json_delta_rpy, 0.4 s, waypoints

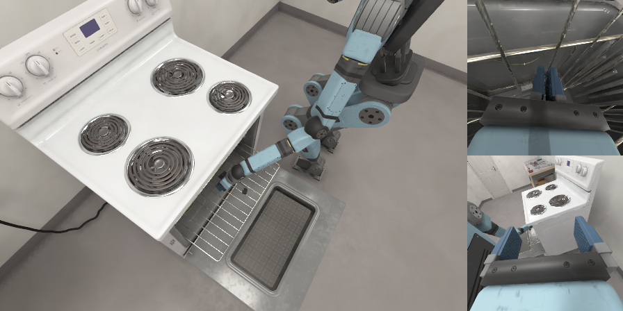R 398 -55 963, 23 97 -13, 97 -23 -4, 94. L 311 803 178, 39 39 -84, -2 91 42, 7. Camera 24 1168 1354, 25 -42 -87, -83 -55 3

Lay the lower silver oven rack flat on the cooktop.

{"left": {"position": {"x": -5.1, "y": -0.5, "z": 1.9}, "rotation": {"roll": 0.0, "pitch": 0.5, "yaw": 0.1}, "grip": 0.00}}
